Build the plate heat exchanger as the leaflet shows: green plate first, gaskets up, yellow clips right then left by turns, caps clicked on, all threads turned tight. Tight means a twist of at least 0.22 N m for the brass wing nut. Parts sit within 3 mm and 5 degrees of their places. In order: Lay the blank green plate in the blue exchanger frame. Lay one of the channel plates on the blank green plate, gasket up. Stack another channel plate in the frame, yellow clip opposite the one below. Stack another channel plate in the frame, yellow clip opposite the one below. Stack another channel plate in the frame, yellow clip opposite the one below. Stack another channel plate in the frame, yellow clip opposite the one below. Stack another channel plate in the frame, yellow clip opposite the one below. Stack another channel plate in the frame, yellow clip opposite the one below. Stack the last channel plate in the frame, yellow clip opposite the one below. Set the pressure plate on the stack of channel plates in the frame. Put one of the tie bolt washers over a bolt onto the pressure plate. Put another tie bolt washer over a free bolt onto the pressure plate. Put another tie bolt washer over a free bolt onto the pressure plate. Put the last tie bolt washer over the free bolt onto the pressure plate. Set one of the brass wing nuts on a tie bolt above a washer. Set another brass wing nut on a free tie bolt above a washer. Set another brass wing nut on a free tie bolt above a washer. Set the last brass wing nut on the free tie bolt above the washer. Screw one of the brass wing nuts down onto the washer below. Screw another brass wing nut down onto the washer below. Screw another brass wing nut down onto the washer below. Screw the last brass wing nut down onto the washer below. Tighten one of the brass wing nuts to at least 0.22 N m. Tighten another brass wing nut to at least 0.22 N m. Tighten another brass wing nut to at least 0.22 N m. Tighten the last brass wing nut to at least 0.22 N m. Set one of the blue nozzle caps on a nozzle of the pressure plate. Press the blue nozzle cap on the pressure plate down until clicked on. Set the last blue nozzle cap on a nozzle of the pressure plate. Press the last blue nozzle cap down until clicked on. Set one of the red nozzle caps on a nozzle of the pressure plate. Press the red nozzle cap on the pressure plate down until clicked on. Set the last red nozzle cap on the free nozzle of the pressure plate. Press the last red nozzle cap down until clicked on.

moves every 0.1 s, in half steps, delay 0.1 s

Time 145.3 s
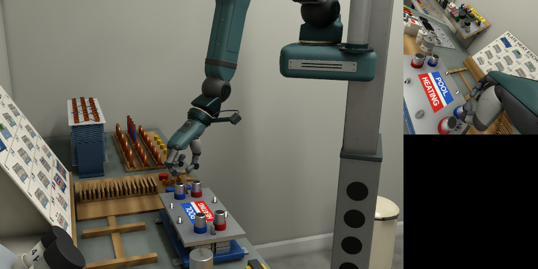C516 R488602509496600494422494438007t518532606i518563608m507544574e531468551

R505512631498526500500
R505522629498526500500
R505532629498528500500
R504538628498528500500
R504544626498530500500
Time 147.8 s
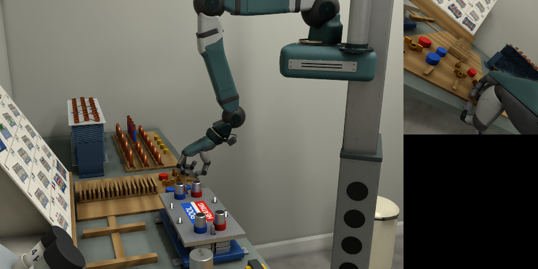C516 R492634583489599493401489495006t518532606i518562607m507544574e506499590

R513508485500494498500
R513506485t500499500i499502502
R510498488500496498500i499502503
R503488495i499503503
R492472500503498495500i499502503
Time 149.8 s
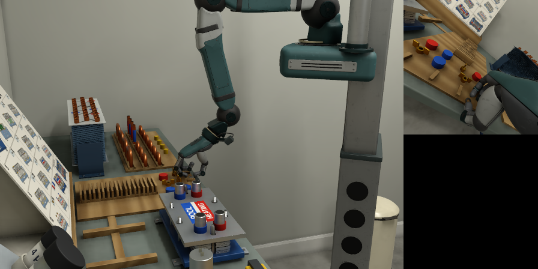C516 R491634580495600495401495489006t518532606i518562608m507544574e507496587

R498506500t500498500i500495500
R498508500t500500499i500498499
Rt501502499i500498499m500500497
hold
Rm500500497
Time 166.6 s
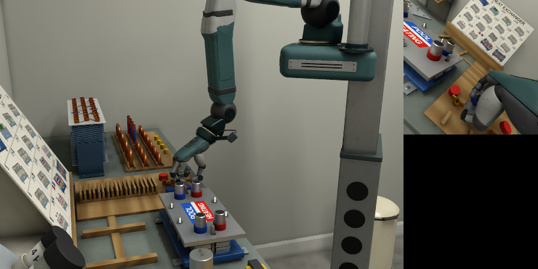C516 R489624543498599489406495465005t518533606i518561608m506543574e516485563

R500526498
R499530496500498500500
R501526496
R502518498t500505500i501495500
R500510498
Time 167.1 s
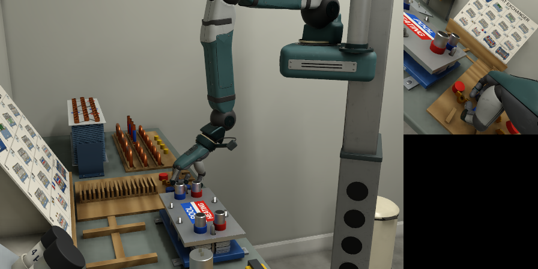C516 R489630543499599489407495464005t518533606i518561608m506543574e516491562

Ri500495500
R500502500i500495500
Ri500495500
Rt500501500i501495500
Rt500498500i500499499
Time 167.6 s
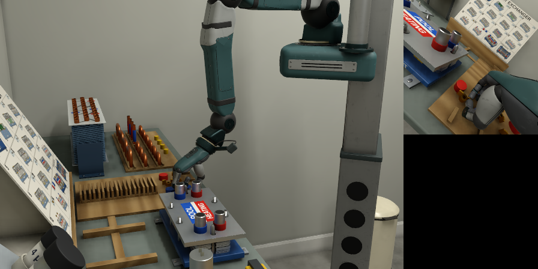C516 R489631542498599489407495464000t518537606i519554608m506543574e515493562

Rt500501499i500498498m500500498
Rt501504497i501497497m500500497
R500498500m500500497
R500486500t500505498i501496498m500500497
R502466500m500500497
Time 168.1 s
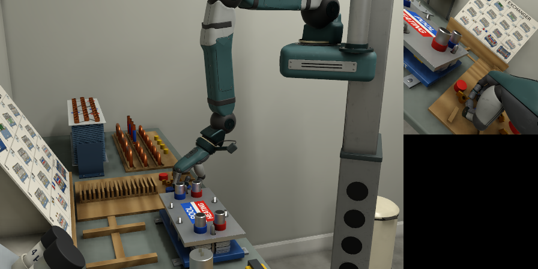C516 R489631542498599489407495464000t518537605i519553607m507543572e515493562

R503436495500498500500m500500497
R505410485500496500500i500495498m500500497
R514396465500490500500m500500497
R523398442500486500500
R535420418500480500500t501505498m500500497
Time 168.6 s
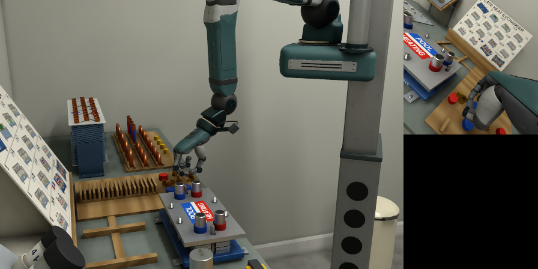C516 R491614539498599489408494461000t518538606i519553608m507543567e520476561

R541446396500474500500
R547474383500472498500
R548496381500472498500i501495497m500501498
R542524402500478500500
R531544431500484500500
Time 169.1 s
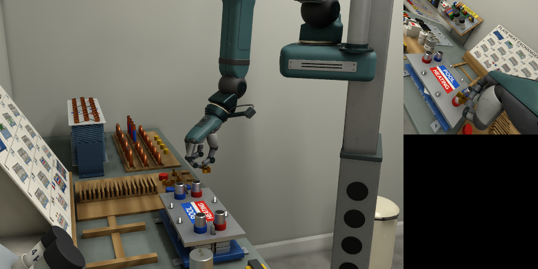C516 R500602514501599489418495443000t518538606i519553608m507544564e534465551

R517548464
R508540486
R504522497498500500500
R504508497
hold
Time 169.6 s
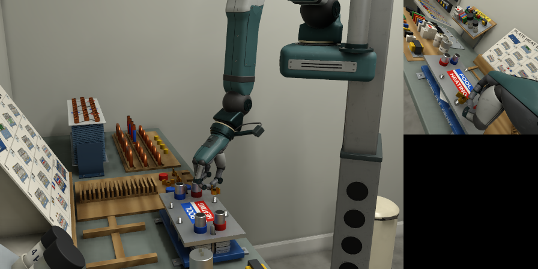C516 R504612505502599490423495437000t518538606i519553608m507544563e535474543

hold
R500504500496500503500
R502508500493500507500
R502514502
R500516502t501504498i501496498
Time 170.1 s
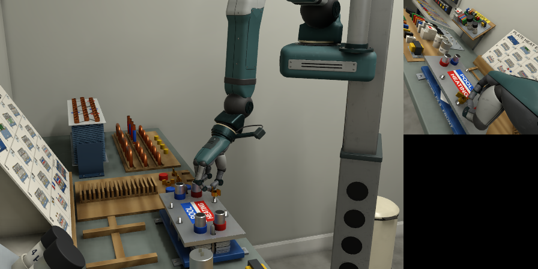C516 R505613504500599487423492437000t518538606i519553608m507544563e534476543

R500514502t500501499i500499499
R500510500t500499500i500501500
R500502498t500496500i500503500
Rt500495501i499505500
Rt500493501i499508500m500499505
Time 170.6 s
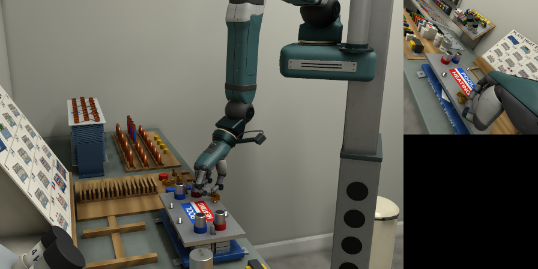C516 R505615504499599486423490437000t518536606i519554608m507544563e534479542

Rt500498501m500499506
R500498500i500503500m500501507
R500486502t500502500m500500506
R500470502m500500505
R498442509500502500500
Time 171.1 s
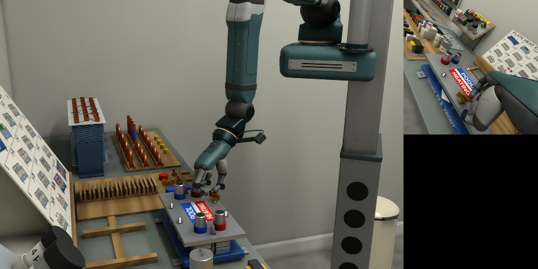C516 R505614504499599486423490437006t518532607i518561608m507544570e534478542

R494428522500504500500m500500502
R479444557502512500500
R465476594504518499500
R459498616504524499500
R458506620504524499500
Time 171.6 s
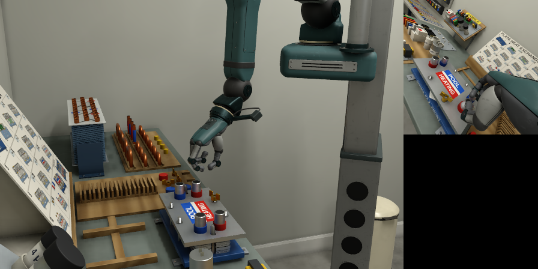C516 R501602515498599487419491443005t518533607i518561608m507543574e533466550

R458516618504526499500
R458528618504526499500
R457538616504526499500
R457544616504526499500
R457546614504526499500
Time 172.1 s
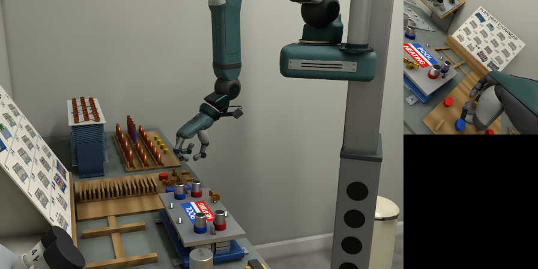C516 R491607544496599491408493462004t518533607i518561608m507544574e521469565

R459548612504526499500
R465548601502524500500
R472546585502520500500
R482540554502512500500
R491534526
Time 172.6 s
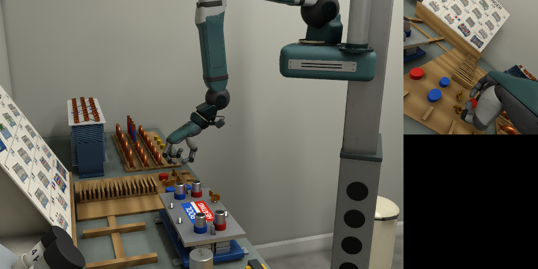C516 R482619569496600494402495483004t518533607i518561608m507544574e511480581

R496520509
hold
hold
hold
R500508500
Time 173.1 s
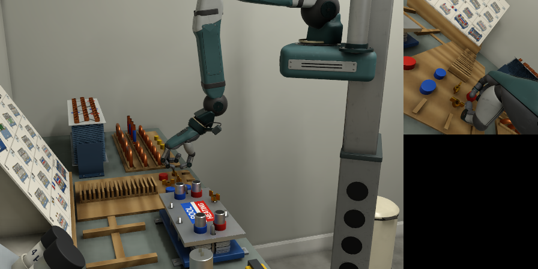C516 R481624573496600494401495485004t518533607i518561608m507544574e509485583

R500516500
R500526500
R500530500
R500526498
R500518498t500504500i500495500
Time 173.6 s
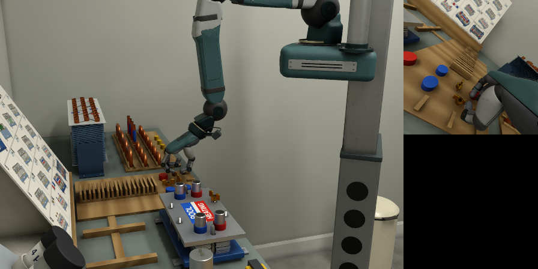C516 R481628573496600495401495485004t518533607i518561608m507544574e508489583

R500510500
Ri501495500
R498502500t500502500i501495500
R498502500i501495500
R500502500t500502499i500495499
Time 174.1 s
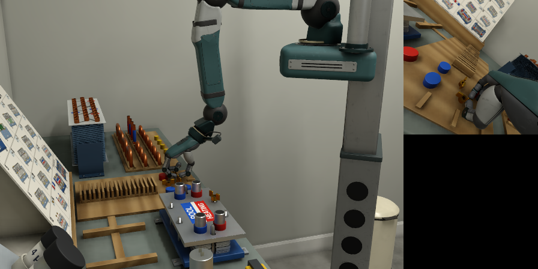C516 R480631573496600494401495485000t518537607i519555608m507544574e508492583

Rt500499499i500499499
Rt500501498i500498498m500500498
Rt501504497i501496497m500500497
R500498502m500500497
R500484500t501505498i501495498m500500497
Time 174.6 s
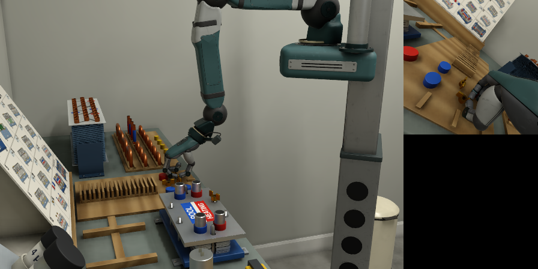C516 R480631573496600494401495485000t518537606i519553607m507544572e508492583

R500464498t500505498m500500497
R502438479500494502500m500500497
R503420455500488500500m500500497
R504422416500480500500
R505436387500474500500m500500497
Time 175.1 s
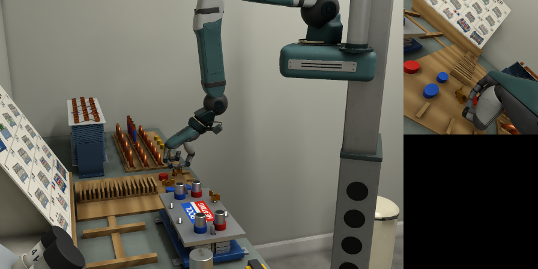C516 R481620569495600494402494481000t518537606i519552608m507544568e511481581

R503446371500472500500
R505448371500472500500m500500497
R507452368500472500500
R508458364500474500500
R507472360498474500500m500501499
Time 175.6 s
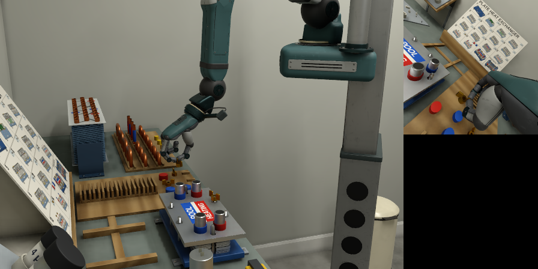C516 R481606539497600494409494458000t518537606i519552608m507544564e522468565

R507486358500476500500
R509496358500476500500
R509498358500478500500
R509498360498480500500
R508502364498482500500
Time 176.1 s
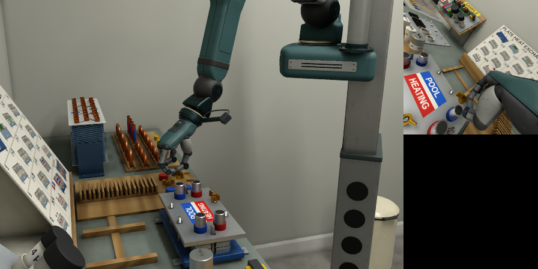C516 R482602503499600493421495439000t518537606i519552608m507545563e531470550

R508520382498484500500
R507540409500488500500
R505548450
R501542484
R500526500
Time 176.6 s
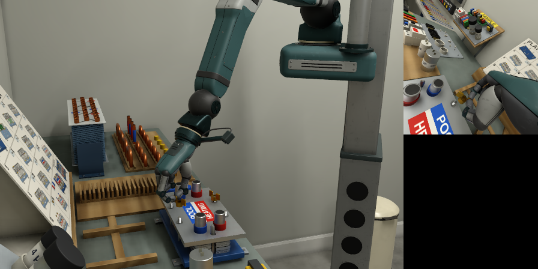C516 R484608477500600494429496430000t518537606i519552608m507545563e534484540

hold
hold
R502500500498500500500
hold
R500500502
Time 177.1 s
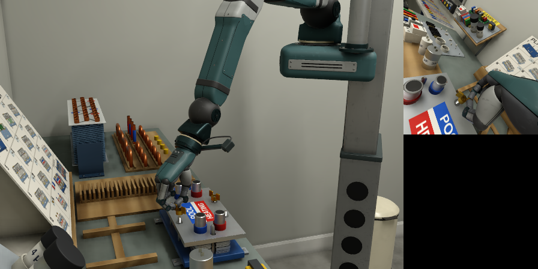C516 R484612477500600493428495430000t518537606i519552608m507545563e534487539

hold
R500500502496500503500
R502504500495500505500
R502508502493500505500
R500512500495500505500
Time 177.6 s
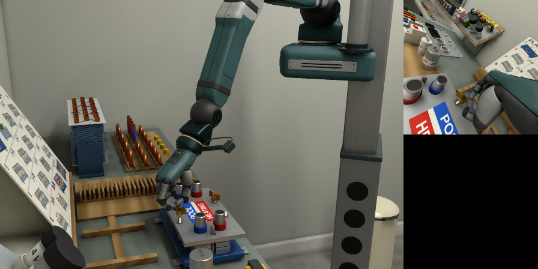C516 R484612477498600491429492431000t518537606i519552608m507545563e534487539

R500514500
R500514500t501503499i501496498
R500510500t500501499i500499499
Rt500499500i500501500
R502502500t500496500i500503500
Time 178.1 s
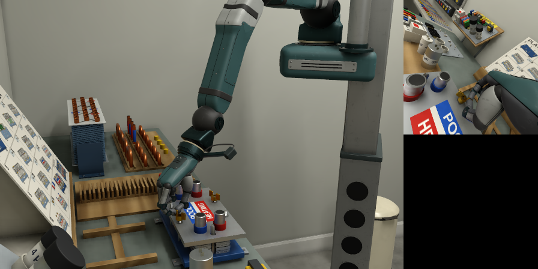C516 R484615477496599488429489431000t518537606i520552608m507545563e534490539

Rt500494501i500505500
Rt500493500i499509499m500499505
Rt500498500i499507500m500498507
R500496502t500499500i499505500m499499509
R500484502
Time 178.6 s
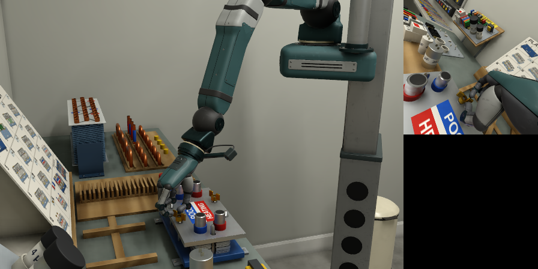C516 R484615477496599488429489431007t518530606i519561607m507543567e534490539

R499466504m500501504
R499440515500502500500
R498424533500506500500
R496444574500512498500m500500501
R493478613499518496500
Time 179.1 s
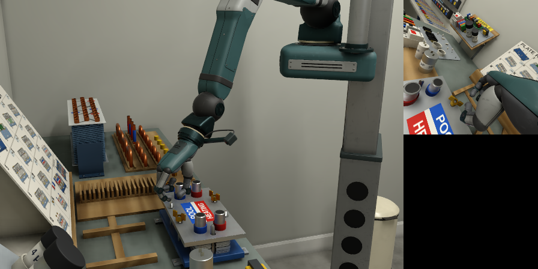C516 R484605480495599488428488432008t518531606i518563608m507544573e534480541

R491498634499524496500
R490500636499524496500
R490502636499526496500
R490504638499528496500
R490510638499528496500
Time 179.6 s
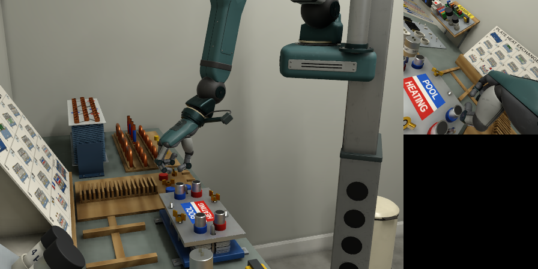C516 R482602511496599487416490447008t518531606i518563608m507544574e529469553

R488516639499530496500
R490526636499530496500
R490534636499532496500
R489538634497532496500
R489540634498534498500
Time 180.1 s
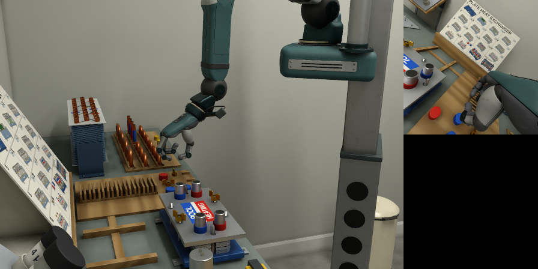C516 R480607545496599487405492471008t518531606i518563608m507544574e519470568

R489540634498534498500
R491542634499534496500
R493544620499532496500
R493544601498528498500
R495542566500518500500
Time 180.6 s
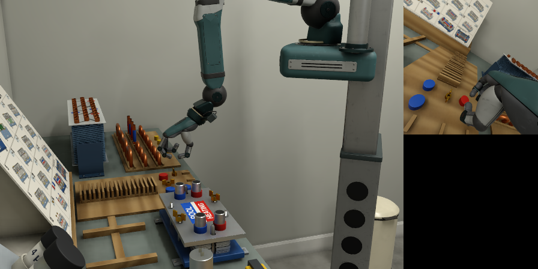C516 R479617577495599486400495501008t518531606i518563608m507544574e510479588

R498538531
R500524508
R499508504
hold
hold
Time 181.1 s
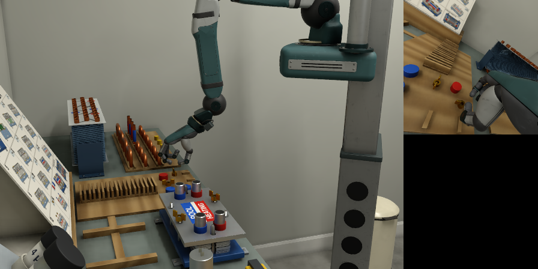C516 R478625585494599486401495508008t518531606i518563608m507544574e507486593

R500508500
R500518498
R499528496
R497530494
R497526494500500500500
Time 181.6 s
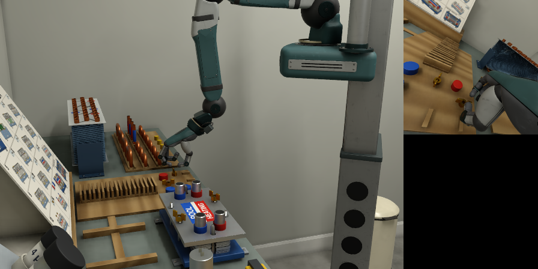C516 R478628585494599486400495508008t518531606i518563608m507544574e507490593

R499518496t500505500i500495500
R500510498
Ri500495500
R500502500500500500500t500499500i500499500
R500504500t500500498i500497498m500500499
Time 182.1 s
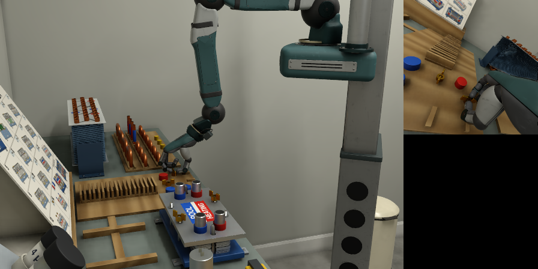C516 R477632584494599486400495508003t518533607i518560608m507544574e506494593

Rt500503497i501496497m500500497
Rt500504498i501495498
Rm500500497
Rm500500497
R500500500i501495498m500500497
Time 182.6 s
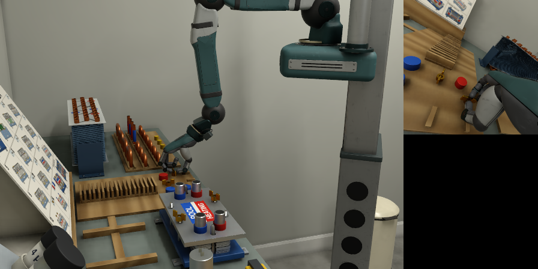C516 R477632584494599486400495508003t518533606i518559608m507544571e506494593

R500486500m500500497
R502468498
R500440482500496500500m500500497
R502424459500490500500
R503428422500480500500m500500497
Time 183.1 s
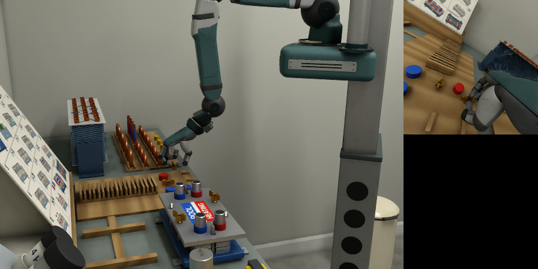C516 R477624582494599486400495506003t518533606i519559608m507544566e507488592

R506446393500474500500
R504456375500470500500
R505458371500470500500t501504498m500501498
R505456371500472500500
R505458371498472500500
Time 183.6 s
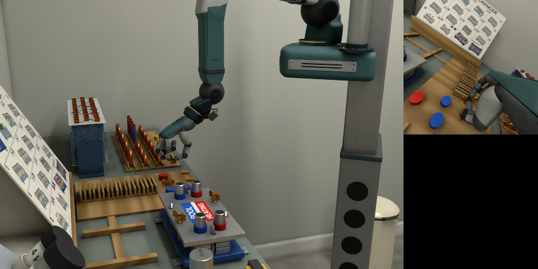C516 R478610555497599485402495483004t518533606i519559608m507544563e515473576

R507462366498474500500t500506498i500494498
R507466366500474500500
R508476364500474500500
R508486364500476500500
R510496364500478498500
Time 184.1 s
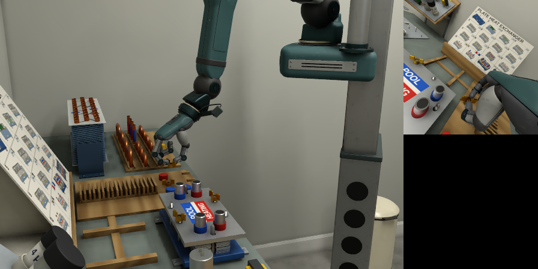C516 R479602522501599485408495460004t518533607i518559609m507545562e525468560

R509502368498480500500
R508526395498484500500
R506548426500488500500
R505554462500494500500
R502542487
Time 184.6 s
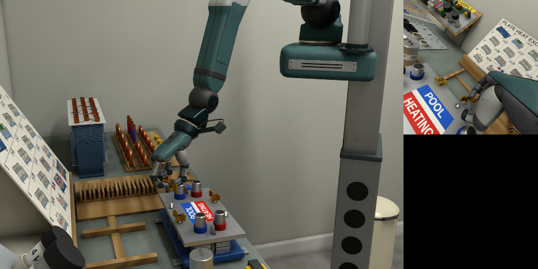C516 R480608495504599486415496447004t518533607i518559609m507545562e530477547

R500524500
hold
R502502500
R502500500
hold
